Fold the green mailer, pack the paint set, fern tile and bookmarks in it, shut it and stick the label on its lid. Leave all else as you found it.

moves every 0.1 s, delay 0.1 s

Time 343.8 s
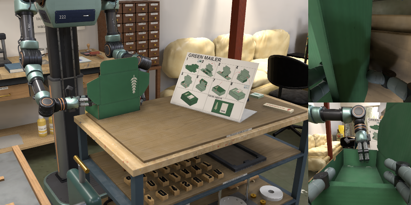C519 R426633644581501558558491419080t500451646i512548647m488548647e346589667 L473651669476590464579540547023t500518627i512477630m488479631e441593754

Rt500499500 L504499502496502507500
L504499502495502507500t500491496i500513493m500517491
L504498502495501507500
Rm500500499 L503498502495501507500
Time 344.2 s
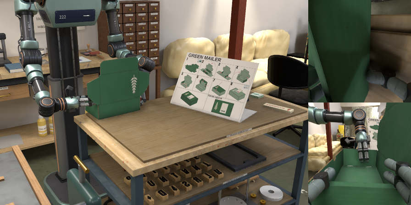C519 R426633643581501558558491419080t500451646i512548647m488548647e346589667 L473651669468586459576548543023t500517626i512477631m488479632e446592757

L503498502496501506500t500491496i500513492m500517490
L503498502496501506500t500488496i500514492m500518490
Rm500501500 L503499501497501505500t500488496i500514493m500518490
L502499501497501504500t500487495i500513493m500518490
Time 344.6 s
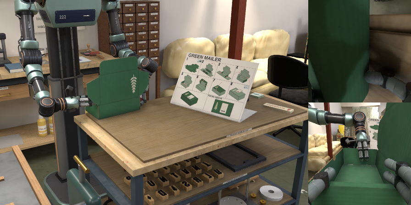C519 R426633643581501558558491419080t500451646i512548647m488547646e346589667 L474650670462581456573556539016t500515626i512482629m488483630e449592758

L501497501494501499500t500487494i500512494m500517491
L501496501489500493500t500486494
L500496501487499488500t500486493i500513493
L499497501487498485500t500488494m500517488
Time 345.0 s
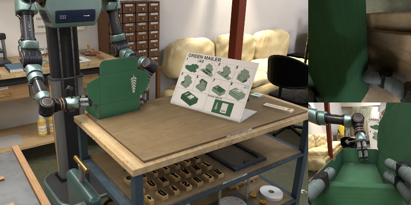C519 R426633643581501559558491419080t500450646i512548647m488547646e346589667 L474650670464579450575556535010t500513626i512484629m488486631e448592762

L499500500491498489500
L500503500
Rm500502500 L500505499t500489495i500513492m500517486
Rt500499500 L500506499
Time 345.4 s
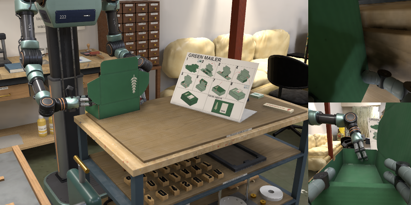C519 R426633644581501559559491420080t500451646i512548647m488548647e346588667 L475650670478578442582547532009t500511625i512485629m488487632e442593767

Rm500501500 L500507500
Rt500499500 Lt500490497
hold
hold
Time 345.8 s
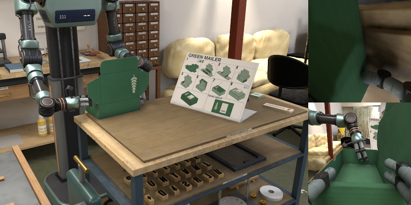C519 R426633644581501559559491420080t500451646i512548647m488549647e347588666 L475650670478578442582547532008t500511625i512484629m488487632e442593767

L499509500
L499511500t500491498m500518485
L499512500t500489495i500512494m500516489
Rm500499500
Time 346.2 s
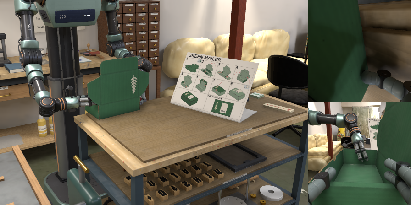C519 R426633644581501559559491420080t500452646i512548647m488549647e347588666 L475650670478578442582547532008t500511624i512484629m488487632e442593767

hold
hold
Rt500497500 L499511500
Rt500497499m500498500
R499505501t500505496i500492496m500492497 L499509500
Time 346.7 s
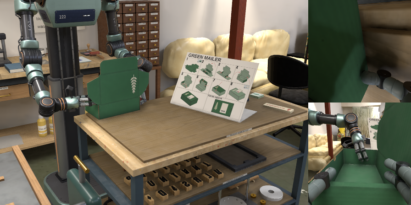C519 R426633644581501559559491420080t500452646i512548647m488549647e347588666 L475651670478578442582547532008t500511624i512484629m488487632e442593767

R498496501t500510491i500488490m500488491 L499506500
R498488501t500511489i500486485m500487488 L499503500
R499482500t500513488i500488488m500486487 L499501500
R499480498497499500500t500510492i500490494m500489492 L499499499
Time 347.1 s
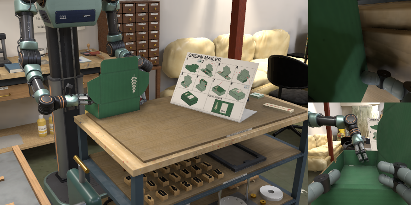C519 R426630644581502559559493419054t500463636i512533634m488535636e344590669 L475651670478578442582547532008t500511624i512484629m488487632e442593767

R497481494489496498500i500497498m500495496 L501499496497500500500
R497485490482494497500i500496499m500497499 L503499492497499500500t500486493i500514493m500518488
R500491489478493497500t500502500m500497500 L505500489498498500500
R503496490476492496500t500496504i500496499m500496499 L506500487499497500500t500485491i500513495m500518489
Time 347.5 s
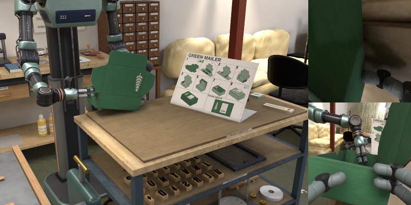C519 R425623641578511562563478425039t500471629i512527631m488528631e341590669 L476650668478577440582548532005t500511626i512488627m488489631e442593767

R504499492475491496500t500502500i500499500m500498500 L507500487499497500500i500510497m500516491
R505499493475491496500 L507499487499497500500t500486490i500508498m500514492
R505499493476492497500 L506500490500497500500t500487491i500507498m500513493
R505499493475492497500 L504499492t500489492i500506499m500512494
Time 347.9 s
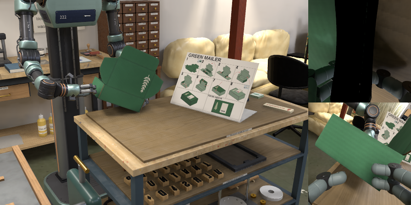C519 R427623637571529564569451446035t500473630i512525630m488525631e344588666 L479650662481577439580548535004t500511628i512489628m488490631e444593762

R505499493475491496500 L502500495i500505499m500511494
R504499494480493497500 L501500498499499500500t500490493i500504500m500510495
R502499497489496498500 Lt500491493i500503499m500509495
Lt500492494i500503500m500509496
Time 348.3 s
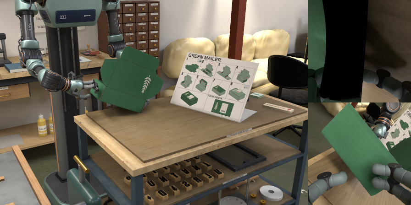C519 R429623634566545560570434472035t500473629i512525630m488525631e347588665 L480650660482577439580548537005t500511628i512489629m488489632e444593759

Li500502500m500508496
hold
Lm500508496
hold
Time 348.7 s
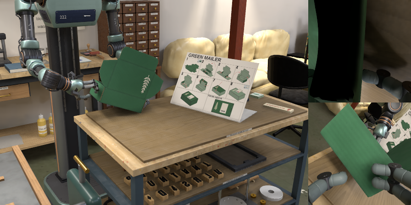C519 R429623634566546560570434473035t500473629i512525630m488525631e347588665 L480650660482577439580548536005t500511627i512488629m488489632e444593759

R499499502 Li500502500m500507497
hold
R499499502
hold
hold
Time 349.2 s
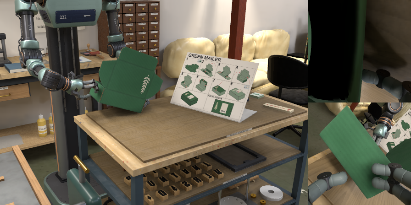C519 R429623634566545560570434473035t500473629i512525630m488525631e347588665 L480650660482577439580548536005t500510627i512488630m488488632e444593759

R502499498490497499500 Lt500494494m500506497
R504499495480494497500 Lt500497498i500501500m500503499
R505499493475492496500 L500498501t500501500i500499500m500499500
R504500493475492497500 L500497501t500502500i500498500m500499500
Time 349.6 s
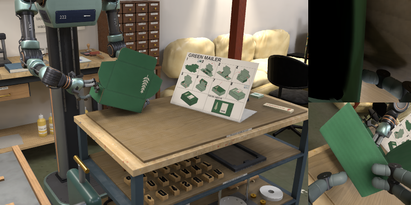C519 R429623633565552556569430485035t500473629i512525630m488525631e347588666 L480650660482577439580548536006t500510627i512488630m488488632e444593759

R505499493475492497500 L500495501t500503500i500497500m500497500
R505499494475491496500 L499492500t500504500i500496499m500497499
R504500494475491496500 L499487501t500511502i500490500m500490498
R504500494475492497500 L499481501t500515502i500489500m500487497
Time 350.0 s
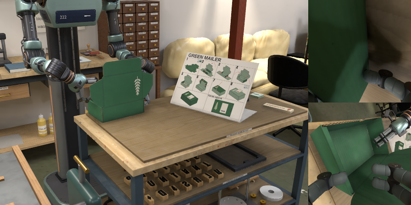C519 R432624629562566542565427520035t500473629i512525630m488525631e350589670 L480649660482577439580548537013t500514627i512484630m488484633e444593760

R504499493475492497500 L499473501t500510502i500493501m500491499
R504499494476492496500 L499467501i500498500m500497499
R504500493475492496500 L500461501t500500501
R504501494476493497500 L500462500t500499500m500501500
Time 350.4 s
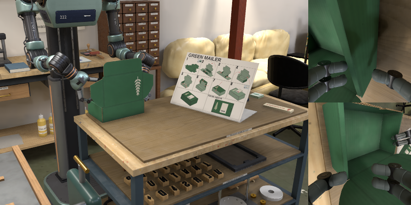C519 R434624626562575524557436552035t500473629i512525630m488525631e351590676 L480638660482577438580548537036t500527629i512475631m488474631e444593761

R502500497485495498500 L500474500
R500499500494498499500 L499489501
R499499500
L499500500
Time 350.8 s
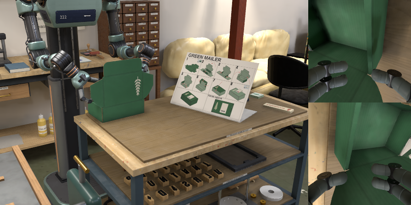C519 R435624624563577512550448569035t500473629i512525630m488525631e352591681 L480628660482577438580548537034t500526629i512475631m488475630e445593761

R497499499
R488499492
R479499486
R482499489
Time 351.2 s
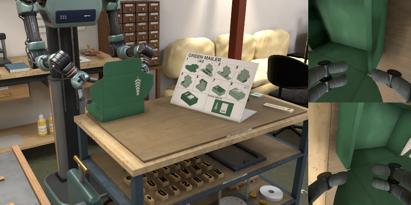C519 R433624622563577511551448569035t500473629i512525630m488525631e350591680 L480628660482577438580548536034t500526629i512475631m488475630e445592761

hold
hold
hold
hold
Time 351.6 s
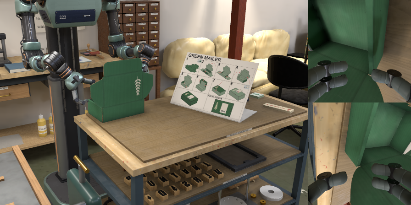C519 R429624619563577512551448569035t500473629i512525630m488525631e346591676 L480628660482577439580548536034t500526629i512475631m488475630e445592761

hold
Rt500499502i500502502m500502502
Rt500490510i500512511m500512511
Rt500472517i500530517m500530517
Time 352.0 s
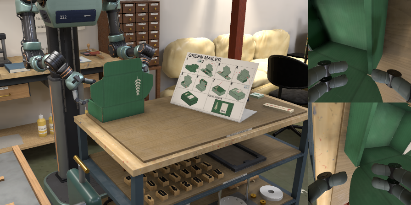C519 R429624619563577511551448569035t500473630i512525631m488526631e346591677 L480628660482577438580548536034t500526629i512475631m488475630e445592761

Rt500463514i500537513m500536513
Rt500467506i500531505m500530505
Rt500478499
Rt500489498i500511499m500511499
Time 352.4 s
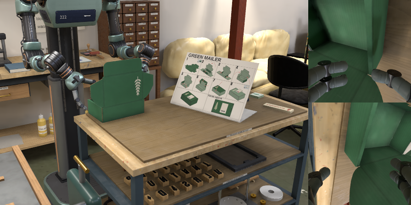C519 R429624619563577511551448569110t500436647i512563648m488563648e346591677 L480628660482577438580548536034t500526629i512475631m488475630e445592761

hold
hold
R487489487498501502500t500511500i500490500m500491500 L490490514498503503500
R475478474496501503500t500512500i500488500m500488500 L482481527495505506500
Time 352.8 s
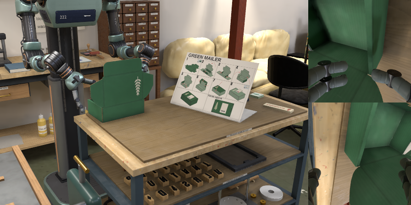C519 R429624619563577511551448569126t500425646i512574647m488574647e346591677 L480628660482577438580548536034t500526629i512475631m488475630e445592761

R469471469494501504500t500511499i500489499m500490499 L477477534494507508500
R469470471494502504500t500508499i500490499m500490499 L476477534494507508500
R469468472494502505500t500506500i500490500m500490500 L477477534494507508500
R470468474494502505500t500505500i500495500m500495500 L478478533494507508500
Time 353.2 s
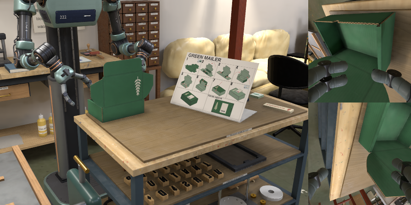C519 R418614607559581504555456571103t500440645i512559647m488560647e337588666 L471619672470570435577558526034t500526629i512475630m488475630e448591777

R470467476494502506500t500502500i500499500m500499500 L478478532494507508500
R470466478494502506500t500504501i500492500m500493500 L479479531494507508500
R469463479494502506500t500499500i500498500m500498500 L486486521496505506500
R469463483494502506500t500504500i500496500m500496500
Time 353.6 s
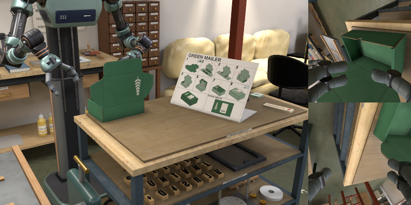C519 R405600596552585495560467573092t500444646i512553647m488553647e327582654 L462610685456560433572568513034t500526629i512475630m488475630e456582797

R469462484494502506500t500502499i500502500m500501500
R468461485494502507500 L499500500
R468460488493503508500
R469460492493503508500m500501500
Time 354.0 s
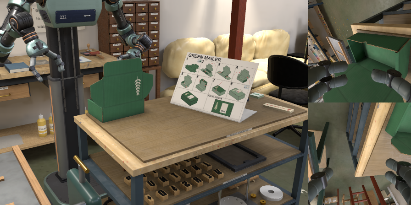C519 R392585588544589486564479574087t500447645i512551647m488551647e316572644 L460609687453558433571570511034t500526629i512475630m488475630e458580800

R469459496493503508500 L500499502
R468459498493503508500
R467459499493504509500
R467461501493504510500
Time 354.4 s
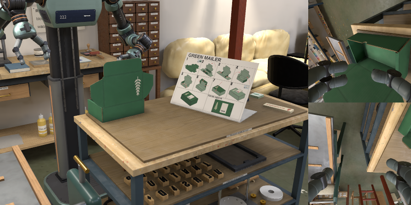C519 R379568585533591475569495572088t500447645i512552647m488552647e304558637 L460609687453558433571570511034t500526629i512475630m488475630e458580800

R468460503493505510500
R470463506493505509500
R480476505496503506500
hold
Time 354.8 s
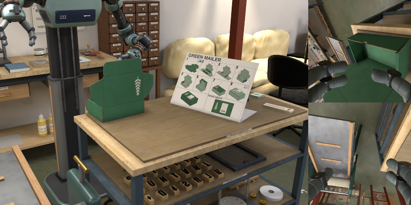C519 R365552585518591464574512567088t500447645i512552647m488552647e294542633 L460609687453558433571570511034t500526629i512475630m488475630e458580800

R499499501500500500500
hold
hold
hold
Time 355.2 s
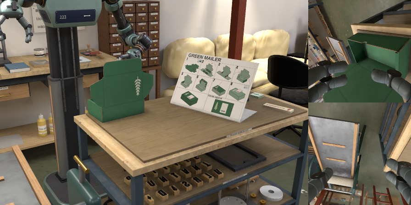C519 R363550586516591463574514566088t500447645i512552647m488552647e292540633 L460609687453558433571570511034t500526629i512475630m488475630e458580799

hold
R499498502 L499499502
R499498502 L499499503
hold
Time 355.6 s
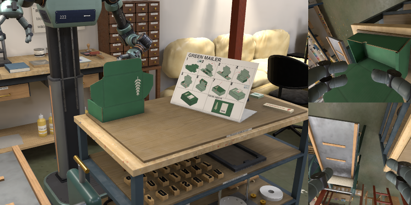C519 R363550586516591463574514566088t500447645i512552647m488552647e292539633 L460609687453558433571570511034t500526629i512475630m488475630e458580800

hold
hold
B500501500
B501505502
B503511504
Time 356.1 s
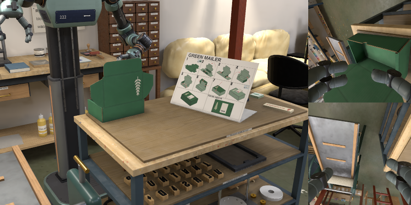C519 R363550586516591463574514566088t500447645i512552647m488552647e292539633 L460609687453558433571570511034t500526629i512475630m488475630e458580800

B505517507
B507522509
B508528511
B509533512
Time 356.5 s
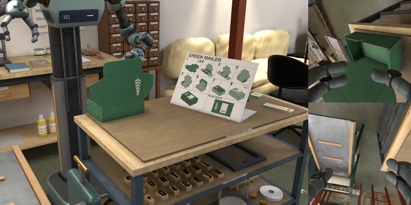C519 R371550588517591463573514567088t500447645i512552647m488552647e300539634 L467609691455558433571569512034t500526629i512475630m488475630e463580804

B510538514
R500498503 B512542517
B513548519
B514551520
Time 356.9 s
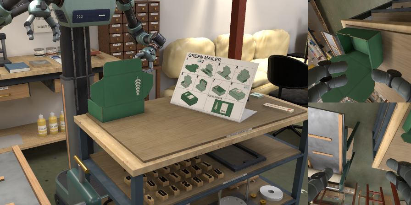C519 R393550593518591464570514570088t500447645i512552647m488552647e320539637 L484609700458558431570569515034t500526629i512475630m488475630e476580813

B515555521
B516559523
B517564525
B518567526
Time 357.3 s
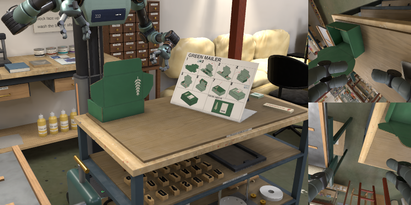C519 R424550603520591465565514574088t500447645i512552647m488552647e348539642 L508609715462558428569570520034t500526629i512475630m488475630e493580827

B518569527
B519571528
B519573528
B519573528
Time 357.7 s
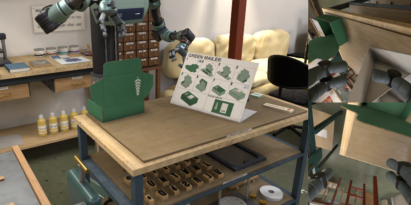C519 R463550618523591467559514579088t500447645i512552647m488552647e384539651 L538609737468558426567570525034t500526629i512475630m488475630e514580847

B519574529
B520574529
B520574529
B520574528
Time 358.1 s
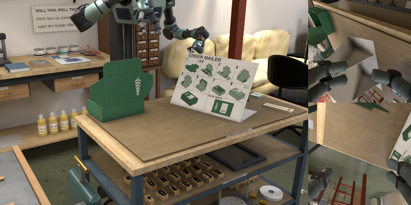C519 R502550638526591469553514584088t500447645i512552647m488552647e421539663 L567609762474558423565570531034t500526629i512475630m488475630e534580870

B519574529
B519573528
B518570527
B518568526
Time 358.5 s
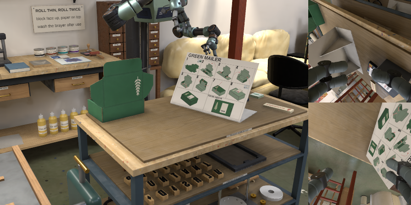C519 R540550660528591471546514588088t500447645i512552647m488552647e456539679 L595609789480558421562570536034t500526629i512475630m488475630e552580894

B517564525
B516560524
B516559523
B515554521
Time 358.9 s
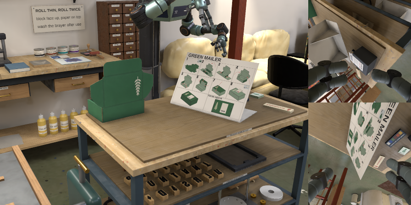C519 R572550683530591473539514591088t500447645i512552647m488552647e487539695 L617609816486558420559570540034t500526629i512475630m488475630e567580917

B514549520
B512544518
B511540516
B510536514
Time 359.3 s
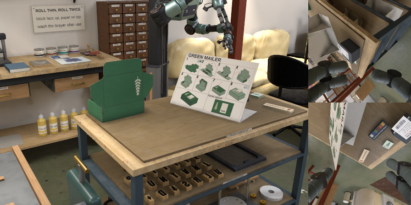C519 R596550702531591474534514593088t500447645i512552647m488552647e510539709 L633609838491558419557570543034t500526629i512475630m488475630e577580935

B509530511
B507525509
B505520507
B503513505
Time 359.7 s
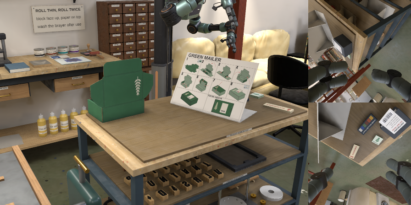C519 R610550715532591476530514594088t500447645i512552647m488552647e524539719 L642609852494558419555570546034t500526629i512475630m488475630e583580948

B502507503
hold
hold
hold
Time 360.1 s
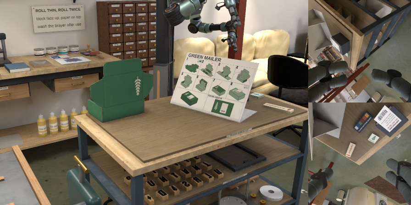C519 R614549719533591476529514595088t500447645i512552647m488552647e528539722 L644609856494558419555570546034t500526629i512475630m488475630e584580951

hold
hold
hold
hold
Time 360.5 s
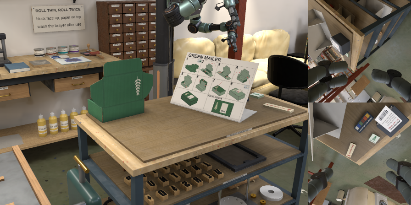C519 R613550718533591476529514595088t500447645i512552647m488552647e528539722 L644609855495558419555570546034t500526629i512475630m488475630e584580951

hold
hold
R498521498503505502500
R499542496506511504500
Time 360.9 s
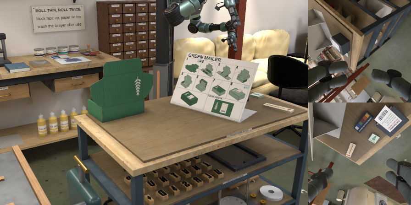C519 R613550718533591476529514595088t500447645i512552647m488552647e528539722 L644609855495558419555570546034t500526629i512475630m488475630e584580951

R499553495507514505500
R499553494507514504500
R499552495506513504500
R498553495506513505500
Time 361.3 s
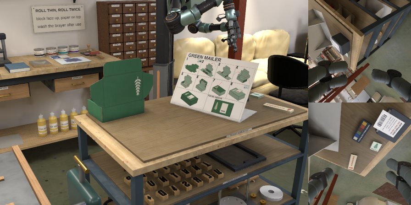C519 R613570716523595480545508589088t500447645i512552647m488552647e529551727 L644609855494558419555570546034t500526629i512475630m488475630e584580951

R498551495507513505500
R498552495507514505500
R499551494506514504500
R499551494506513504500
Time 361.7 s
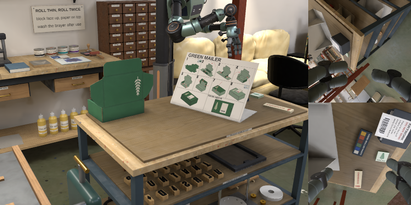C519 R612592713513598486561503579088t500447645i512552647m488552647e533565736 L644609855495558419555570546034t500526629i512475630m488475630e584580951

R499551494506513504500
R499553495507513505500
R499552494507514505500
R499548495506513504500
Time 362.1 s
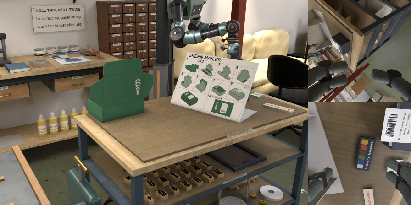C519 R612615711504600495575500566088t500447645i512552647m488552647e538573744 L644609855495558419555570546034t500526629i512475630m488475630e584580951

R499531497503508502500
hold
hold
hold
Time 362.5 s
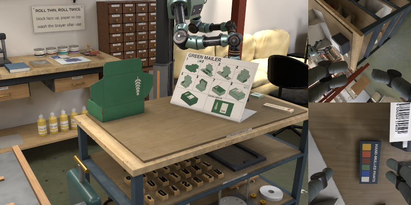C519 R612629709500600500582500557088t500447645i512552647m488552647e543576748 L644609855494558419555570546034t500526629i512475630m488475630e584580951

hold
hold
R500499500
R501499499
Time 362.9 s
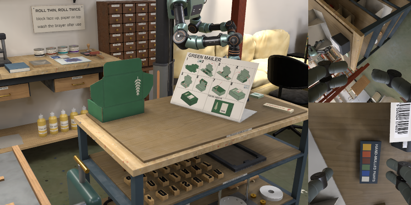C519 R612628709500600500582500557088t500447645i512552647m488552647e543576748 L644609855494558419555570546034t500526629i512475630m488475630e584580951

hold
hold
hold
R508511499500502500500
